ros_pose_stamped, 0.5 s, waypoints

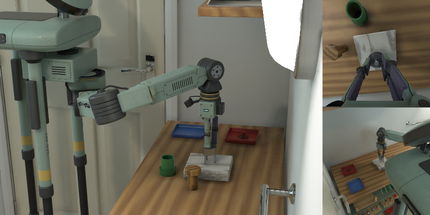R 685 -41 115, 0 0 -100, 5 100 0, 28. Base. Camera 1030 -1640 776, -29 90 -32, 95 30 -1
pose: {position: {x: 0.6846, y: -0.0410, z: 0.1147}, orientation: {x: 0.026, y: 1.000, z: -0.001, w: 0.002}}
gripper: {position: 0.0280}
base: {forward: 0.0000, left: 0.0000, turn_left: 0.000}

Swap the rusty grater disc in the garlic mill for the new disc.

pose: {position: {x: 0.6457, y: -0.0561, z: 0.1414}, orientation: {x: 0.026, y: 1.000, z: -0.001, w: 0.002}}
gripper: {position: 0.0731}
base: {forward: 0.0001, left: 0.0000, turn_left: 0.000}
